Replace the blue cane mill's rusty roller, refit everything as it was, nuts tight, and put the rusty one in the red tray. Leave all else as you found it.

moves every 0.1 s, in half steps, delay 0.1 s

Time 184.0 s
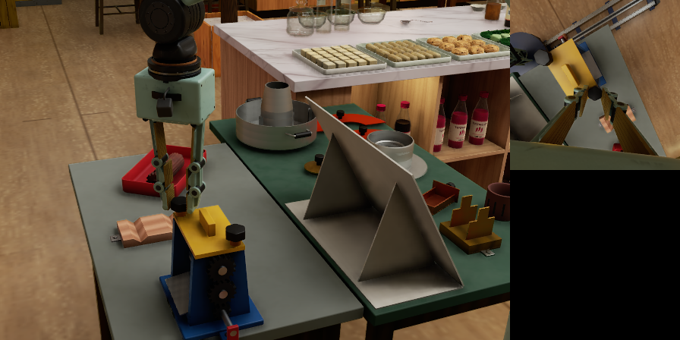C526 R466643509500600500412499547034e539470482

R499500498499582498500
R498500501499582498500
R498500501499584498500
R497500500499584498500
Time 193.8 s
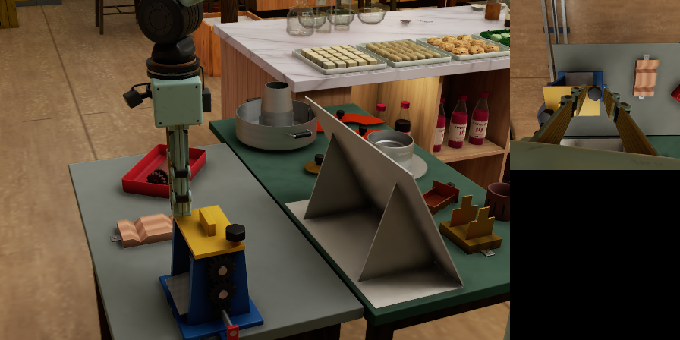C526 R466643509500600500479500598045e539470483

hold
hold
R500478500
R500454500500500500525
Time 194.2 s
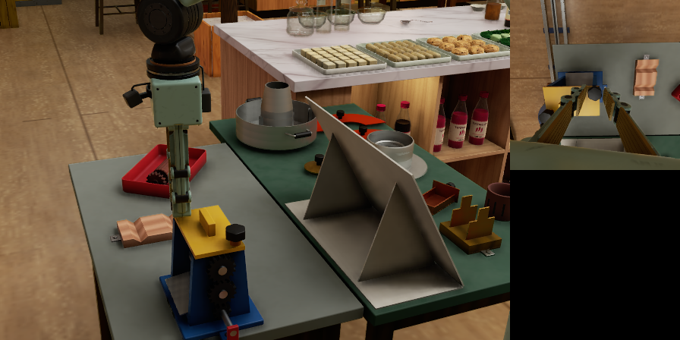C526 R466641509500600500479500598045e540470482

R500428500
R500420500
R500430500
R500450500
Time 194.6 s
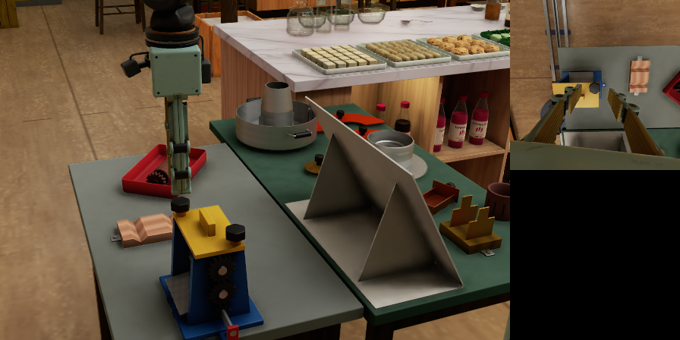C526 R466627509500600500479499598070e548463479

R498476501
hold
hold
hold
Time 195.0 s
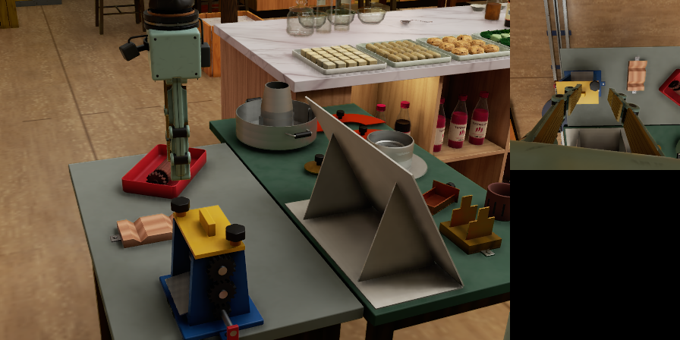C526 R466623509500600500479500598070e550462479

hold
hold
hold
hold
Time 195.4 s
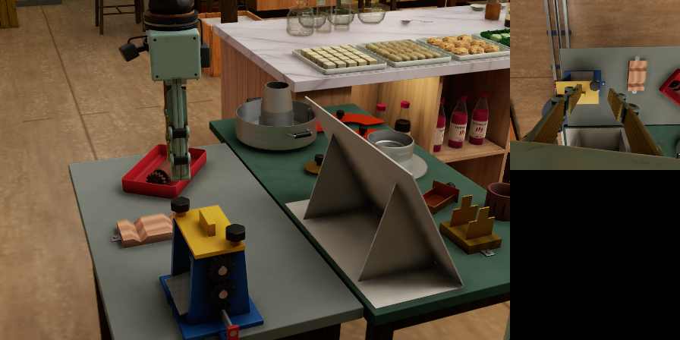C526 R466624509500600500479500598070e550462479

hold
hold
hold
hold
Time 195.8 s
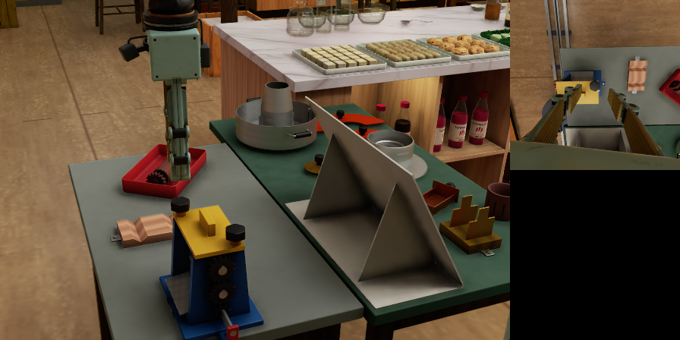C526 R466624509500600500479500598070e550462479

done
